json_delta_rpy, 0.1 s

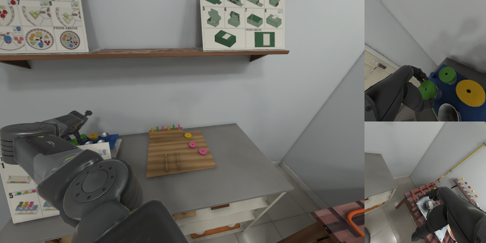R 349 -233 588, 0 0 -100, 100 0 0, 96, tips 15 -12 123, 21 106 124, 4 106 125, -13 107 122, -28 104 102. L -124 898 134, -9 9 -99, 70 -70 -12, 48, tips 15 -15 124, 23 -78 126, 6 -78 125, -10 -43 56, -22 -42 51. Base. Head 50 35. Camera 44 70 662, 52 63 -58, 77 -64 0

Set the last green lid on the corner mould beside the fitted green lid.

{"left": {"position": {"x": 0.4, "y": -0.4, "z": -2.5}, "rotation": {"roll": 0.8, "pitch": 0.7, "yaw": 0.0}, "grip": 0.34}}
